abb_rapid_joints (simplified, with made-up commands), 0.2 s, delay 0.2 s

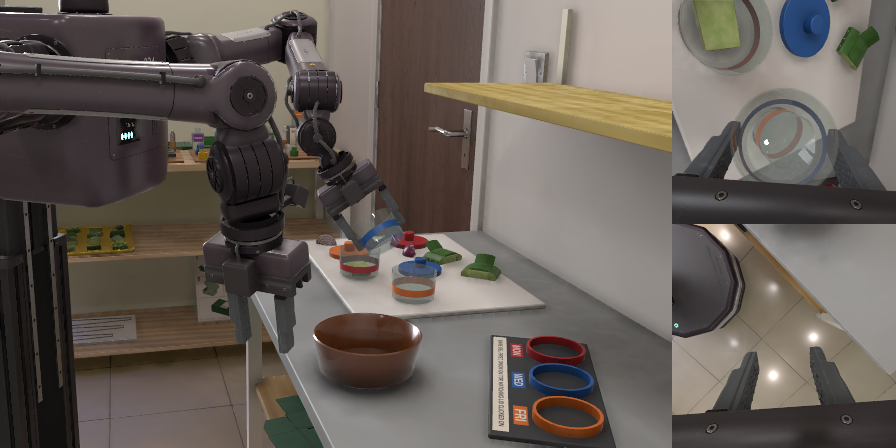R joints 108 68 -109 113 -77 12 55, 439 -272 134, 3 18 -98, 99 -17 -1, 46. L joints 113 61 -123 132 -72 -34 -93, 457 273 123, 53 19 -83, 78 28 56, 78. Torso joints 701. Base. Camera 732 -1066 490, -25 94 -25, 96 26 2
T_ROB_R: MoveAbsJ [107.9,67.6,-108.8,112.5,-76.7,11.8,55.0], v10, fine, tool0;
T_ROB_R: g_MoveTo 46.1;
T_ROB_L: MoveAbsJ [113.3,61.2,-123.3,132.0,-71.6,-34.4,-93.3], v10, fine, tool0;
T_ROB_L: g_MoveTo 77.9;
Set_torso [700.6];
Set_base [0.0,0.0,0.0];

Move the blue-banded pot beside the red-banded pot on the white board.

T_ROB_R: MoveAbsJ [107.9,67.7,-108.8,112.6,-76.7,11.8,55.0], v10, fine, tool0;
T_ROB_L: MoveAbsJ [113.0,42.0,-129.7,129.3,-78.3,-30.4,-111.9], v400, fine, tool0;
T_ROB_L: g_MoveTo 76.1;
Set_base [0.0,0.1,0.0];
